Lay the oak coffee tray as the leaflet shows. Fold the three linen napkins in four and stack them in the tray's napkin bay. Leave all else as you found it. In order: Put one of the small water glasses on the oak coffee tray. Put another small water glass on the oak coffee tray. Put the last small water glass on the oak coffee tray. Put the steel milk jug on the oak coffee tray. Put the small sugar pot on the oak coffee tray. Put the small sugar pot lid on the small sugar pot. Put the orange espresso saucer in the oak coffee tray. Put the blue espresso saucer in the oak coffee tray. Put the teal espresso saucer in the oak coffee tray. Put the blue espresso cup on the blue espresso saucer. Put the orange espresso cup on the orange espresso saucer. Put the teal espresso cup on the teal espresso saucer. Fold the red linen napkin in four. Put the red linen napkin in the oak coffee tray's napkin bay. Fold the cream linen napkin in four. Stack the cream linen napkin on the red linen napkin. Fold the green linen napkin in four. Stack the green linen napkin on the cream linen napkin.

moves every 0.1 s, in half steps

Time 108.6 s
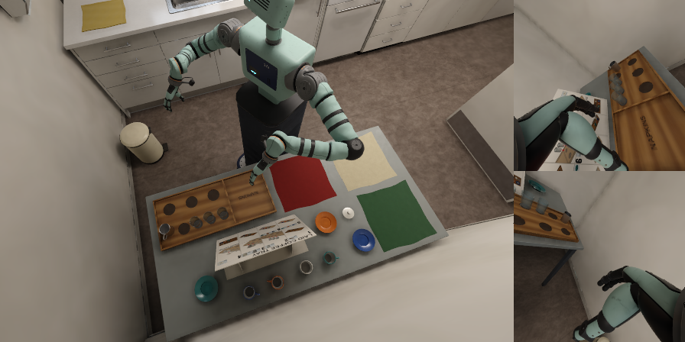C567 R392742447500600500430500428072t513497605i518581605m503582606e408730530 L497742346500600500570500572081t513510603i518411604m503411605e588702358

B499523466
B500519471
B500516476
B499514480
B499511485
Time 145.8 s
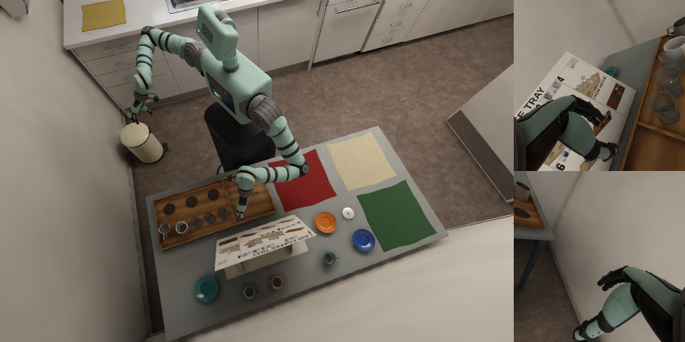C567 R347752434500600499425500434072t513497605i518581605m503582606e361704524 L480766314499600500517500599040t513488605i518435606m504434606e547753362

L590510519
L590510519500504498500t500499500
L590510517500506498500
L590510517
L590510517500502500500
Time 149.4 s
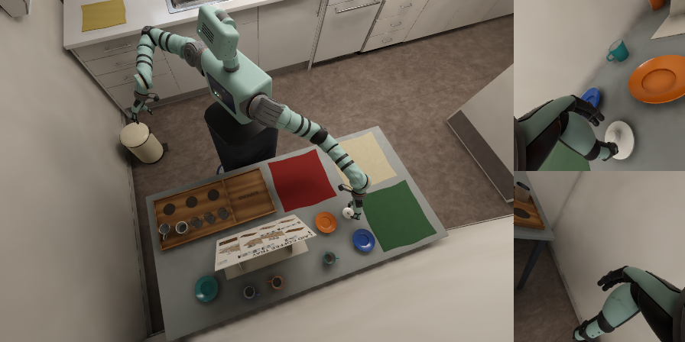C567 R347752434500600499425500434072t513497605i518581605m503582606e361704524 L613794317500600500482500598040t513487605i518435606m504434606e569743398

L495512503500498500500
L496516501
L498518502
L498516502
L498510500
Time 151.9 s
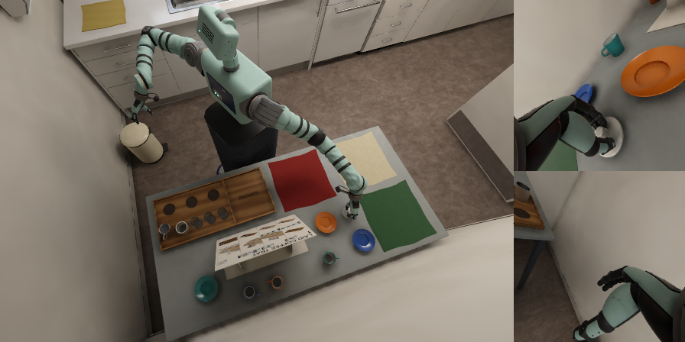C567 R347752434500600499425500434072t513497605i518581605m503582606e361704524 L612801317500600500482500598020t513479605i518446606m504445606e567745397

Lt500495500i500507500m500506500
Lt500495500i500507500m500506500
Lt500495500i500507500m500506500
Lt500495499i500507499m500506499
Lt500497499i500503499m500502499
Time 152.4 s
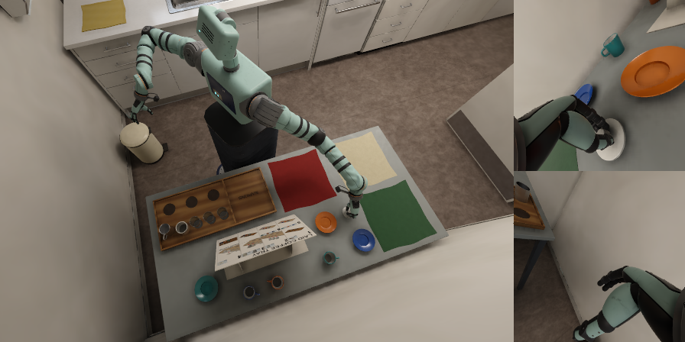C567 R347752434500600499425500434072t513497605i518581605m503582606e361704524 L612801317500600500482500598008t513475605i518455606m503452606e567745397

Lt500492497i500505497m500502498
Lt501488496i499505497m500503498
Lt500490497i499504498
hold
hold
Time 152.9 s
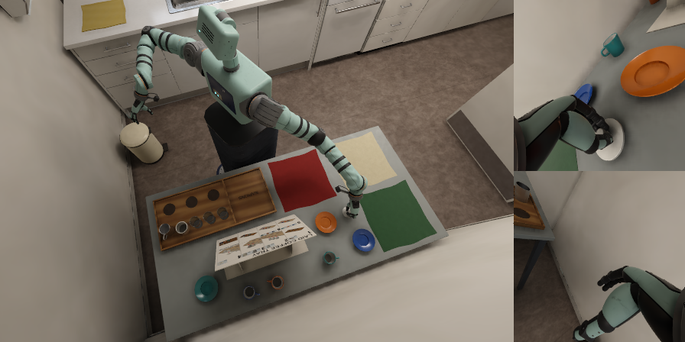C567 R347752434500600499425500434072t513497605i518581605m503582606e361704524 L612801317500600500482500598007t513473604i517456605m503451605e567745398

L500482500
L498462500
L489446502
L478438508
L454440516t501490497i500505498m501506497e502492545
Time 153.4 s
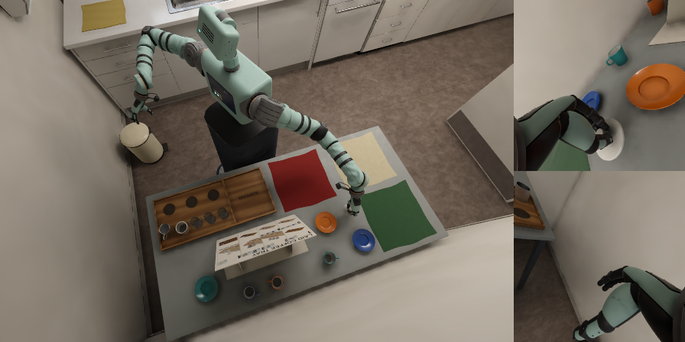C567 R347752434500600499425500434072t513497605i518581605m503582606e361704524 L609789318501600500481500598007t513473604i517456605m503451606e569742403

L431448521t501489497i500506498
L418454525t501488497
L414456524502502502500
L412458522
L411464520500504502500t500489496e487500536
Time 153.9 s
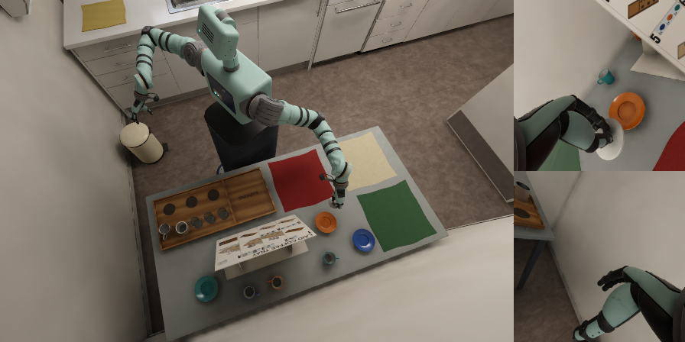C567 R347752434500600499424500434072t513497605i518581605m503582606e361704524 L586777325501600500482500598006t513472604i518457605m504451605e567741417

L406474511500510502500e488506522
L404482500502514502500e492506509
L401486494502516502500e494508497
L402488492500518502500e496510491
L402490492500520502500e497512485
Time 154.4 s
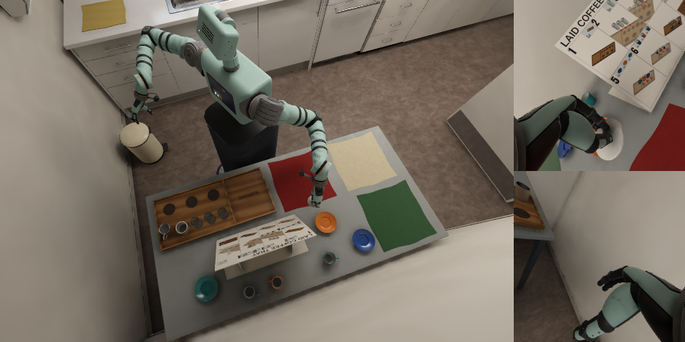C567 R347752434500600499425500434072t513497605i518581605m503582606e361704524 L560773325501600500496500600006t513472604i518457605m504451605e564743420

L400490491502520502500e496514477
L400488489502518502500
L402488490500518502500
L404488492500518500500
L402488492500518500500
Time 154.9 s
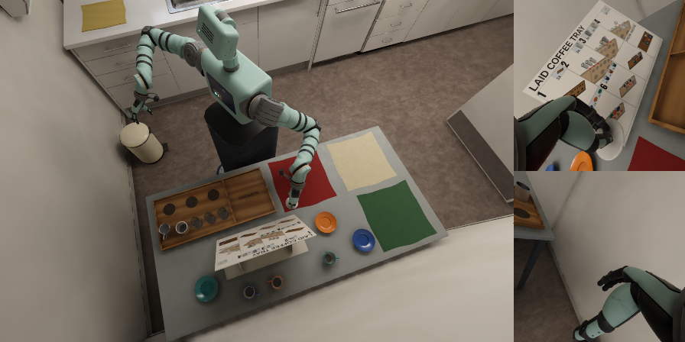C567 R347752434500600499425500434072t513497605i518581605m503582606e361704524 L533771323501600500513500599005t513472604i518457605m504451605e563747411

L402490492500516502500e488522445
L404490490502516502500e483526438
L405490486502512502500e477528428
L403492484
L404494482i499504499m500507497
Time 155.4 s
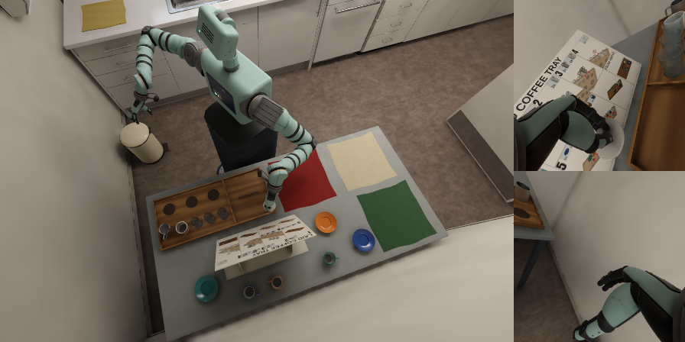C567 R347752434500600499425500434072t513497605i518581605m503582606e361704524 L505769319500600500523500597005t513472604i518457605m504451605e558755393

L406496480500500500500
L406496480500498500500e435532425
L406494482e424532431
L406494482
L404496482
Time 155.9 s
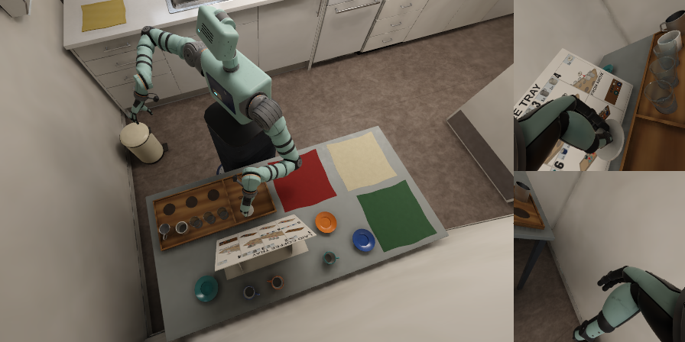C567 R347752434500600499425500434072t513497605i518581605m503582606e361704524 L479769313500600500521500598006t513472604i517457605m503451605e539763373

L406496480500498502500
L406494482
L406494482
L408496482500498500500
L408496482
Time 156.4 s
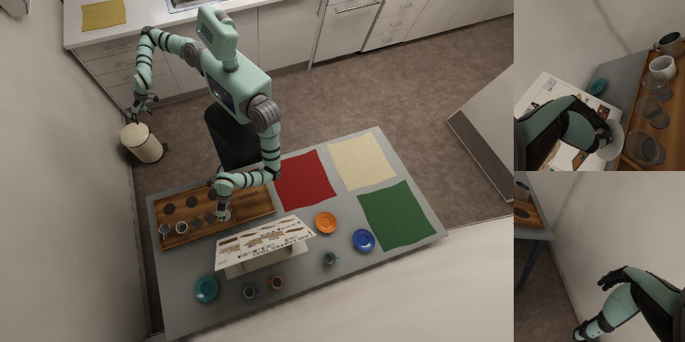C567 R347752434500600499424500434072t513497605i518581605m503582606e361704524 L452769308501600501519499598006t513472604i517457606m503451605e514765360

L408494482
L408496482500498502500e429480466
L408496482
L408496480
L408496480
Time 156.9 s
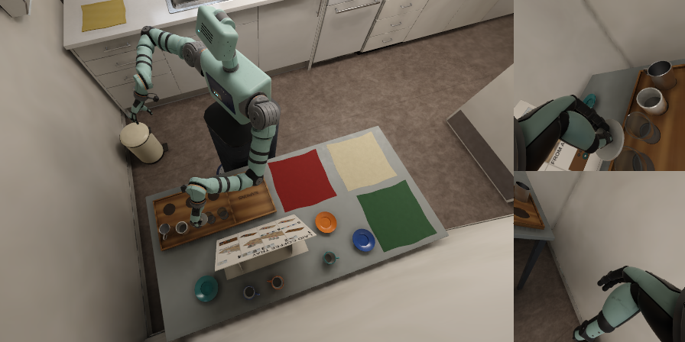C567 R347752434500600499424500434072t513497605i518581605m503582606e361704524 L425768303501600501518499598006t513472604i517457606m503451605e492760352

L408496480498498502500
L410500483
L420518483499498504500e449462478
L434534483e463466481
L454546485
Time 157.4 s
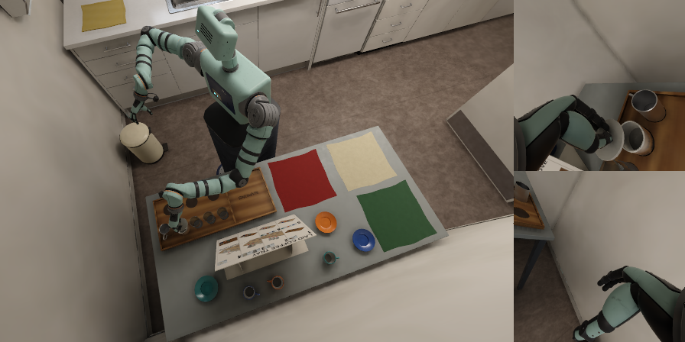C567 R347752434500600499424500434072t513497605i518581605m503582606e361704524 L402773298501600500516500599005t513472604i517457606m503451605e475749347

L471552490t499489497i500505498m501508497
L487544495
L498534498
L502518498
Lt499490497i500502499m500507496
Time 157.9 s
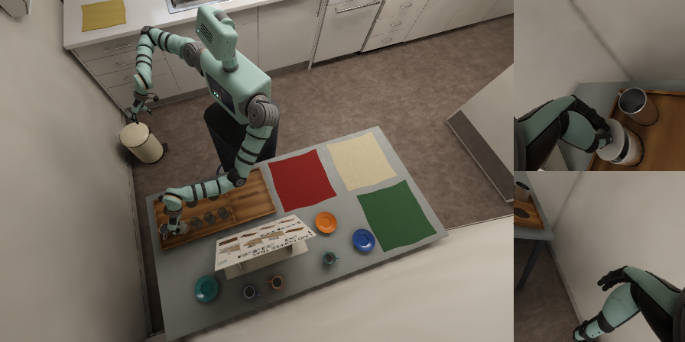C567 R347752434500600499425500434072t513497605i518581605m503582606e361704524 L399783297500600500516500599006t513472604i518457605m504451606e473748346

L504498501t499492497i500501499
hold
hold
Lm500506497
L506498501
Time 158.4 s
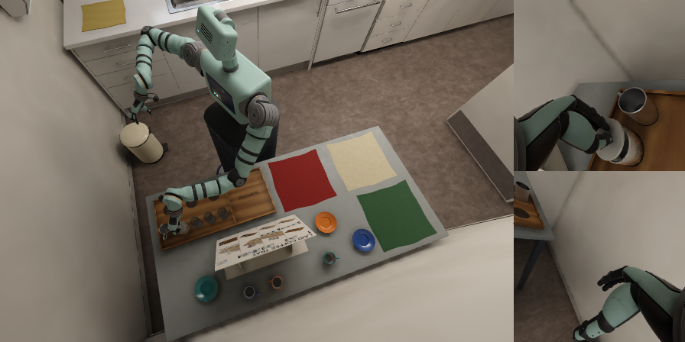C567 R347752434500600499425500434072t513497605i518581605m503582606e361704524 L399783297500600500516500599006t513472604i518457605m504451605e473748347

hold
hold
L504496501
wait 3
L504500503
L503502505
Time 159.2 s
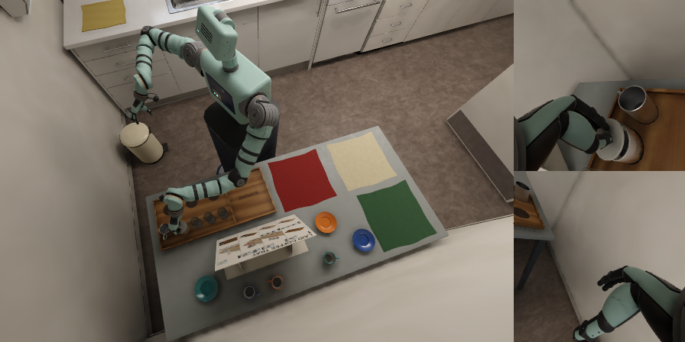C567 R347752434500600499425500434072t513497605i518581605m503582606e361704524 L400783297500600500516500599006t513472604i518457605m503451605e474749347

L501502504
L502502502
L502502500
L502502500
L502502500
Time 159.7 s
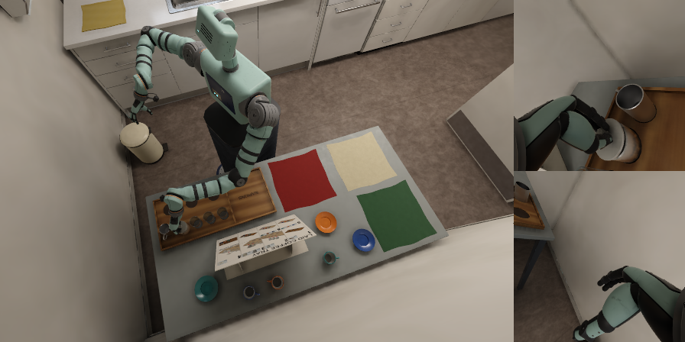C567 R347752434500600499425500434072t513497605i518581605m503582606e361704524 L400785297500600500516500599006t513472604i518457605m503451605e474749347

L502502500
L504502501
L504502501
L502502500
L502502500
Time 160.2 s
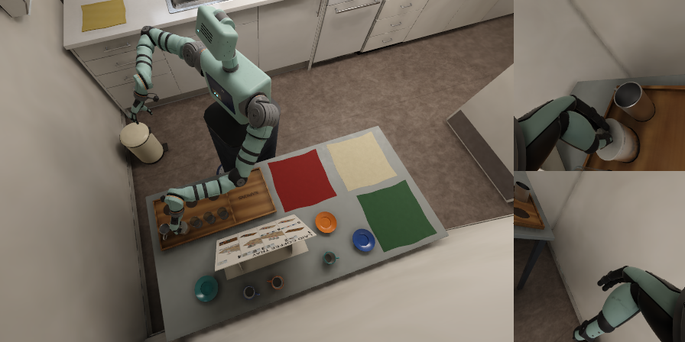C567 R347752434500600499425500434072t513497605i518581605m503582606e361704524 L400786297500600500516500599006t513472604i518457605m503451605e474750347

L502502500
L504504501
L504504501
hold
L502496500t500490497i499502499m500507497
Lt500489497i499503499
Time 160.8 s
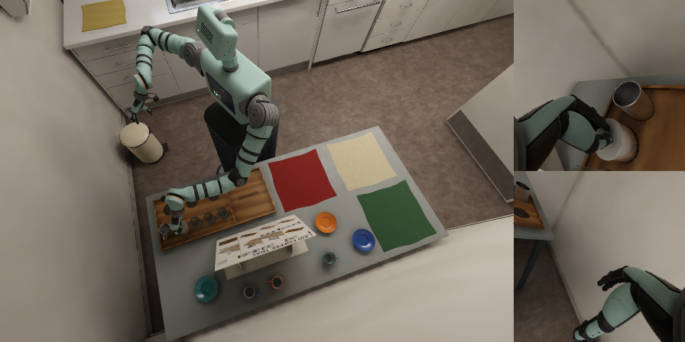C567 R347752434500600499425500434072t513497605i518581605m503582606e361704524 L400787298500600500516500599006t513472604i518457605m503451605e474750347

L502498498
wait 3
Lt500492498i500502499m501506498
Lt500497499i500501499m500502499
Lt500501500i500499500m500499500
L504498501t500501500i500499500m500498500
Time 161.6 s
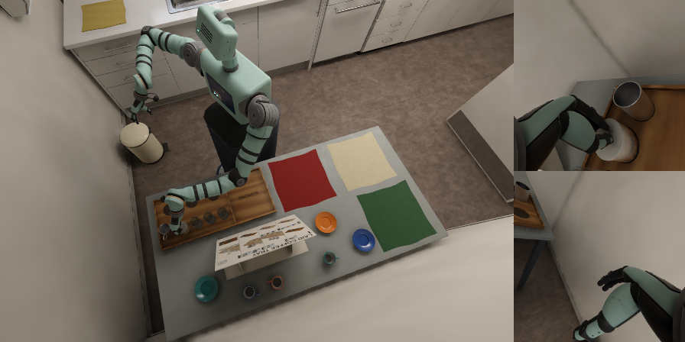C567 R347752434500600499425500434072t513497605i518581605m503582606e361704524 L400787297500600500516500599008t513474604i518456605m503450605e474750347

Lt500502500i500498500m500498500
Lt500502500i500497500m500497500
Lt500506500i500492500m500494500
Lt500511500i500483500m500488500
Li500484500m500489500
Lm501493500
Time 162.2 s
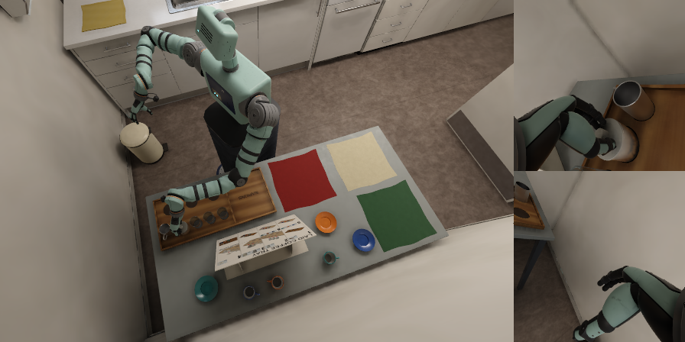C567 R347752434500600499425500434072t513497605i518581605m503582606e361704524 L400787297500600500516500599030t513483604i518442605m503439605e474750347

Lt499502500
hold
hold
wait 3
L502494500
L502482500
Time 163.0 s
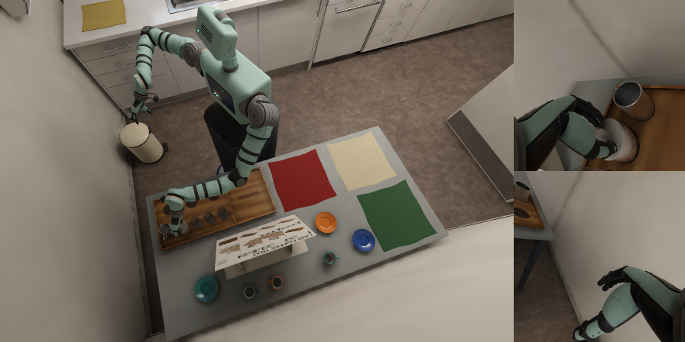C567 R347752434500600499425500434072t513497605i518581605m503582606e361704524 L400787297500600500516500599035t512485604i518437605m504437605e474750347

L502466500
L506448501
L514438503
L537444507500502500500
L564458514
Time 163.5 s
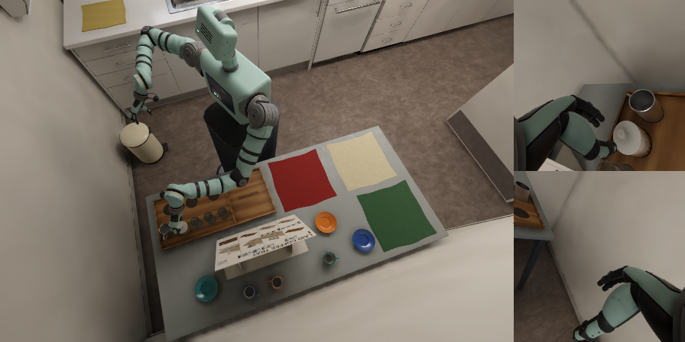C567 R347752434500600499425500434072t513497605i518581605m503582606e361704524 L405773299499600500517500598035t512485604i518437605m504437605e475750347

L580466517500502498500e553530510
L584470518500504498500e553528510
L576476517e544526513
L563480512
L547484509500502498500
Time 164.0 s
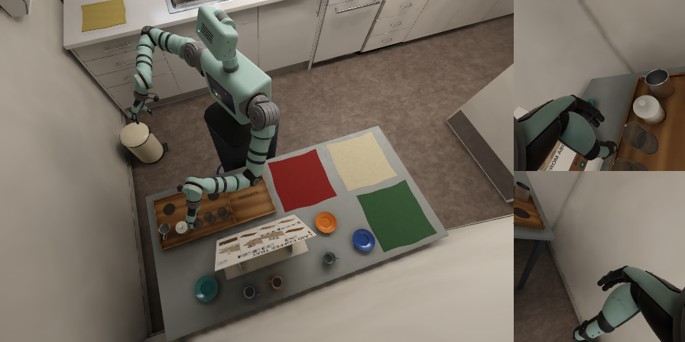C567 R347752434500600499425500434072t513497605i518581605m503582606e361704524 L424766303499600500520501598035t512485604i518437605m504437605e489758351

L531490508
L518494503
L508496501
hold
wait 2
Lt500506501i500492501m500496501
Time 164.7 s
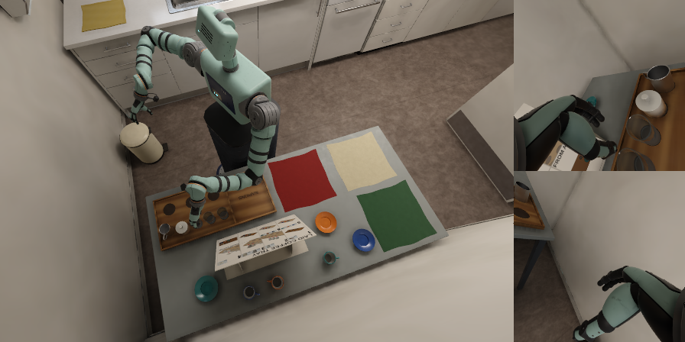C567 R347752434500600499425500434072t513497605i518581605m503582606e361704524 L427766303500600500520500598035t512485604i518437605m504437605e491760352

Lt500521500i500476498m500484500
Lt498535493i500466492m500472496
Lt500537487i500463485m500460487
Lt499528486i500474487
Lt501516489i500485491
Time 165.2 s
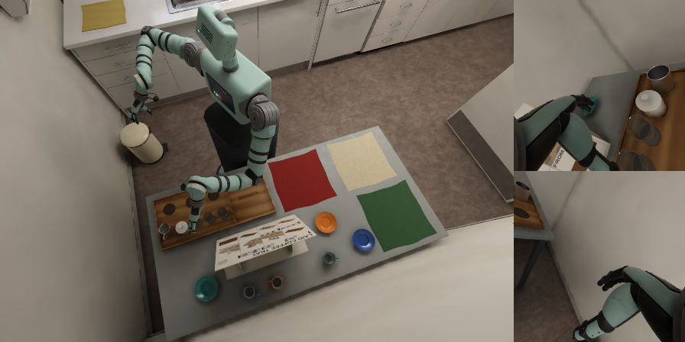C567 R347752434500600499425500434072t513497605i518581605m503582606e361704524 L427766303500600500520500598081t512526594i518393592m504396595e491760352

Lt501507494i500494496m500491494
Lt501503496m500495497
L504498501
L518498503
L535498509
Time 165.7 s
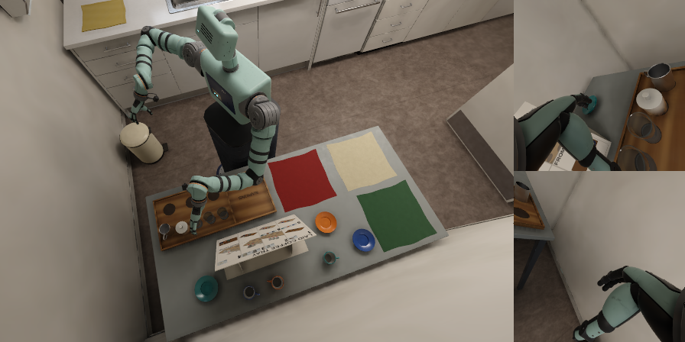C567 R347752434500600499425500434072t513497605i518581605m503582606e361704524 L430766304500600500520500598081t513531589i518390590m504389591e492760353

L553500512500502500500
L568502515
L582502518500502500500e563516522
L588502521e573514524
L590504521502502498500e574510528
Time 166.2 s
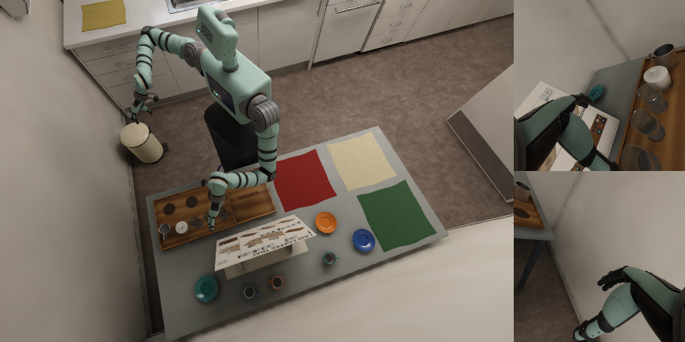C567 R347752434500600499425500434072t513497605i518581605m503582606e361704524 L450767309500600500522501598081t513531589i518390590m504389591e508765359

L592504521502502498500
L590502521500502498500
L592504521500502498500
L592504521502504500500
L592504521
